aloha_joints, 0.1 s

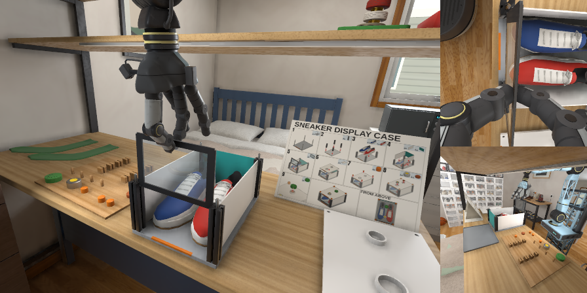R joints 11 -7 -5 109 4 71 -33, 520 -116 280, 13 4 -99, 95 26 14, 0, tips 0 -10 175, 30 95 176, 0 9 177, -30 94 176. Torso joints 271. Base. Camera 240 -482 421, 73 61 -31, 65 -76 6
[0.185, -0.121, -0.095, 1.909, 0.064, 1.236, -0.568, 0.00, 0.000, -0.010, 0.175, 0.030, 0.095, 0.176, 0.000, 0.009, 0.177, -0.030, 0.094, 0.176, 0.271, 0.000, 0.000, 0.000]

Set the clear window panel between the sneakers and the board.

[0.185, -0.117, -0.095, 1.930, 0.066, 1.212, -0.570, 0.00, 0.000, 0.016, 0.159, 0.030, 0.095, 0.176, 0.000, -0.032, 0.150, -0.030, 0.094, 0.176, 0.271, 0.000, 0.000, 0.000]
